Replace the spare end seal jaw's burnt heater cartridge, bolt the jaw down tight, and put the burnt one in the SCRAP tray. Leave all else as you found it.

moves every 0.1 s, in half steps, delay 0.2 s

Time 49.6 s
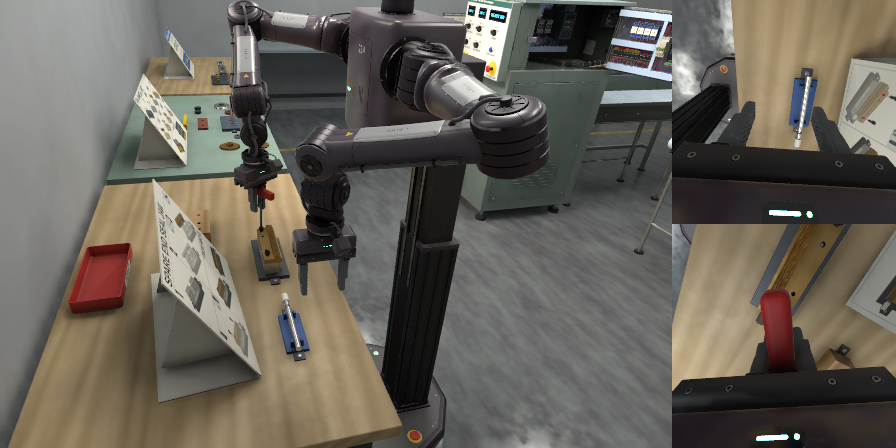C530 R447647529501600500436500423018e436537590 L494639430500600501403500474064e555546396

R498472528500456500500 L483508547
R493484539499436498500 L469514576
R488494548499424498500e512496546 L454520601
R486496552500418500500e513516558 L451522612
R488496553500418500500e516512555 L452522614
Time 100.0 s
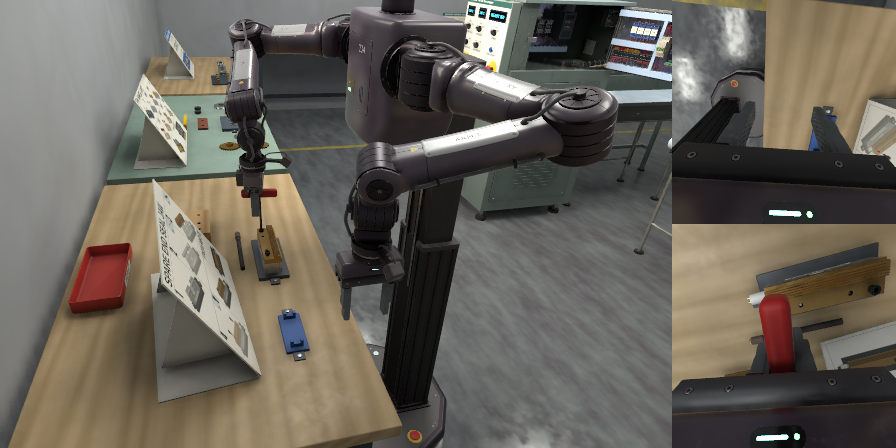C530 R446651527501600500510500401017e436549592 L514641415500600500403500474064e583545408

R502458495499494503500
R508462485500468500500
R514478475500444500500
R517492467500426500500
R521500465500416500500e495482449
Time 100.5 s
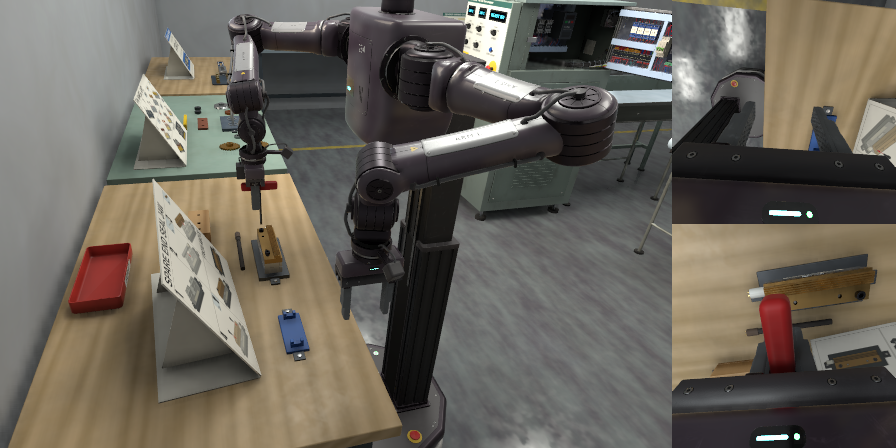C530 R448644523500600500532500405017e436545589 L514641415500600500403500474064e583545408

R521500465500414500500
R520500463500412500500
R520502463500412500500
R520500463498412501500
R521500465498412501500
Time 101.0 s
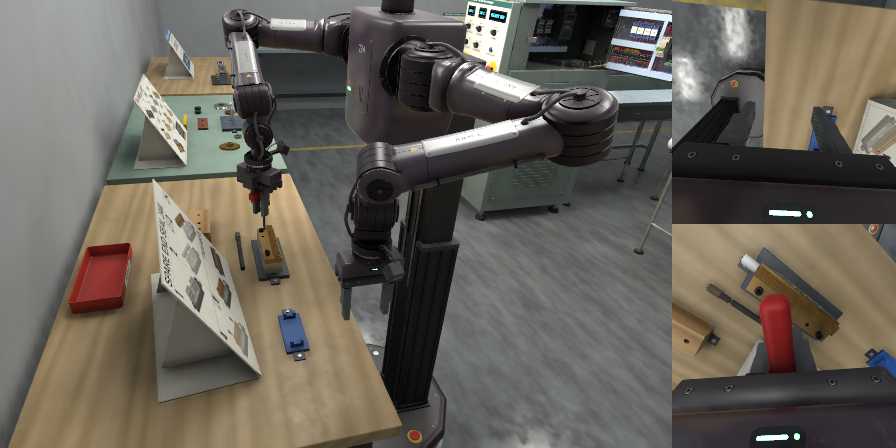C530 R453645512500600501592500460017e435541575 L514641415500600500403500474064e583545408

R521502465500412500500
R520502463500412500500e512478443
R520500463500412500500
R520500463500414500500
R520500468500418500500
